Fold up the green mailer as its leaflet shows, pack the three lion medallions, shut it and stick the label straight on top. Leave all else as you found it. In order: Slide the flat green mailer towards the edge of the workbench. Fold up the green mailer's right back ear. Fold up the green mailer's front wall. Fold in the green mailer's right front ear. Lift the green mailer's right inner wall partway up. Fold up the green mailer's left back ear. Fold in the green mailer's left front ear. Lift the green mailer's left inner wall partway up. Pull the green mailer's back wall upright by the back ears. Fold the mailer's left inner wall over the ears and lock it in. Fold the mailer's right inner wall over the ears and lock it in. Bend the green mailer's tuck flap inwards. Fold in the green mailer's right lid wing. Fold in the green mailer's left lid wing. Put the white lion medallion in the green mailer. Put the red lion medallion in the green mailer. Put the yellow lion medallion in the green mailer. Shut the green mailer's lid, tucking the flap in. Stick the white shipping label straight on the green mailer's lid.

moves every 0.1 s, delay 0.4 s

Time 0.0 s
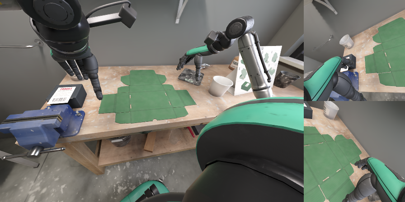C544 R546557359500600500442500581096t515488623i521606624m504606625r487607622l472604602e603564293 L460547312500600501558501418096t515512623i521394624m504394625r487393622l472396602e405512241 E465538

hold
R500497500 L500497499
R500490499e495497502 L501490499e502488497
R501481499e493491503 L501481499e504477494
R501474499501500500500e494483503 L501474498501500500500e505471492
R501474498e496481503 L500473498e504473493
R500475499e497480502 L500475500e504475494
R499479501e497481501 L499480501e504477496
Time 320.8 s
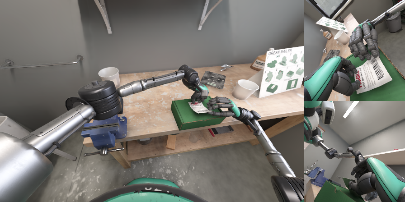C546 R570596325404528506473404510020t515530624i521566626m504565625r488567622l472569609e596591248 L562603346500600505405501470017t516466622i521433624m504435624r487432621l472430609e463554301 E504543

R514491495499505493500l500501500 L499494496m500498501e498491502
R504497498 Le500496501
hold
hold
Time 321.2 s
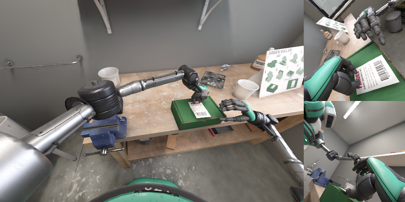C546 R581594318405531509470405511057t515511624i521583626m504583625r488583622l473586610e602588240 L561603346500600505405501470017t516466622i521433625m504435624r487432621l472430609e462553302 E504543

hold
R507494498500505494500 L501498490
R514488497499509488500 L502497481
R516485496499511486500 L502501481
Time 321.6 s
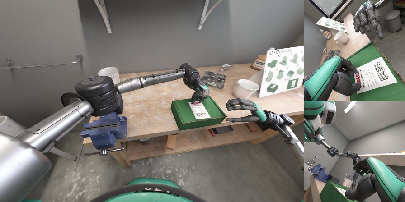C546 R585592316408537513465407513060t515509624i521584626m504584625r488584622l473587610e606586236 L561602345499600505405500470026t515473625i521432626m504433625r487432621l472430609e461550302 E504543

R517485496499512485500 L502507486
R517485497499512485500 L501511493
R516487498499511487500 L500510499
R510492499499507492500 L499508500
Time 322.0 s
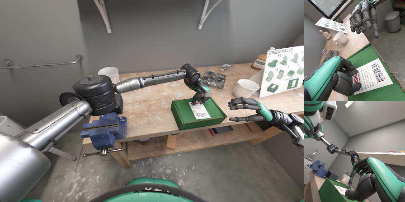C546 R587590316411543517460410516060t515509624i521584626m504584625r488584622l473587610e609584231 L561601342499600505405500470026t515473625i521432626m504433625r487432621l472430609e460550302 E504543

hold
Li501500500
hold
hold
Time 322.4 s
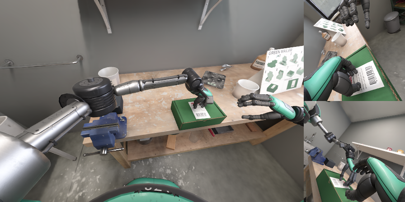C546 R595585315427561530445421525060t515509624i521584626m504584625r488584622l473587610e614578221 L562603338499600505405501470026t515474624i521433626m504433625r487432621l472430609e459552303 E504543

hold
R500500500 Lt501501500
R500500499
hold
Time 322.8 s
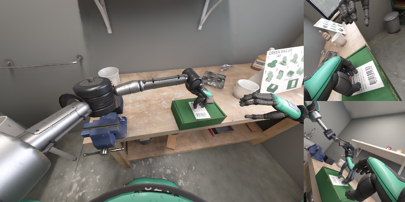C546 R597584315431564533442423528060t515509624i521584626m504584625r488584622l473587610e614577220 L563603338499600505405501470026t515474624i521433625m504433625r487432621l472430609e459552303 E504543

hold
Li500499500
hold
L499504499t501502501i500497500m500498500r500498500l500498500
L499497498t502503501i500497500
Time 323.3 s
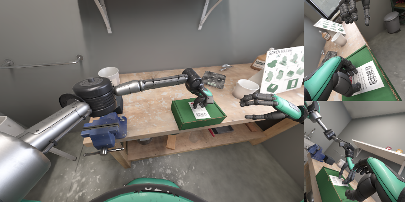C546 R597584315431564533442423528060t515509624i521584626m504584625r488584622l473587610e614577219 L563603338499600505405501470026t515474624i521433625m504433625r487432621l472430609e459552303 E504543

L501493491i501497500
L503493481t501502500i500499500
L503499476t499500500
L503505480i500501500e498500500
L502509488i500501500
L501509495
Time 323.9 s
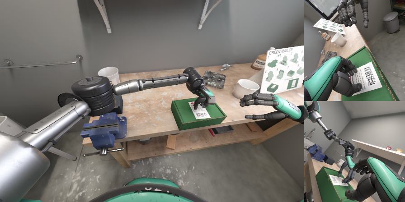C546 R597584315431564533442423528060t515509624i521584626m504584625r488584622l473587610e614577219 L562602336499600505405500470031t516476625i521430625m504431625r487430621l472428609e458551302 E504543

L500507499
L499507500
Lt501499500
R501501501 Lt502500500
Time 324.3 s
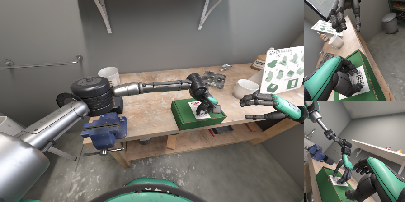C546 R597584315431564533442423528060t515509624i521584626m504584625r488584622l473587610e614577219 L564604328499600506405500470031t515476625i521431625m504431625r487430621l472428609e458552303 E504543

hold
L496498501t502506500i500494500m500494500r500494500l500495500
L489481501t503513500i500487500m500489500r500489500l500489500
L478468501t501516500i500484500m500486500r500487500l500486500
L465469500t499510500i500490500r500491500
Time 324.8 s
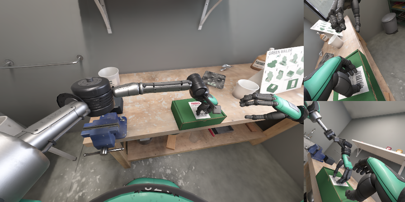C546 R597584315431564533442423528060t515509624i521584626m504584625r488584622l473587610e614577220 L564604328498600505405500470030t514476624i521431625m504431625r487430621l472428609e458552303 E504543

L457474500t499504500i500497500e458487504
L454475500
L455476500
L455476500
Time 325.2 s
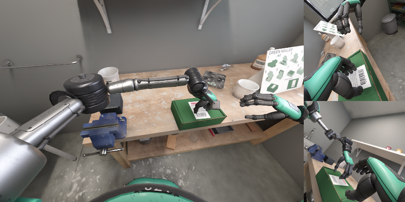C546 R597584315431564533442423528060t515509624i521584626m504584625r488584622l473587610e614577219 L559597327499600505405500470053t516487625i521419625m504420625r487420621l472417610e452549304 E504543

L465481500
L483490499
hold
hold
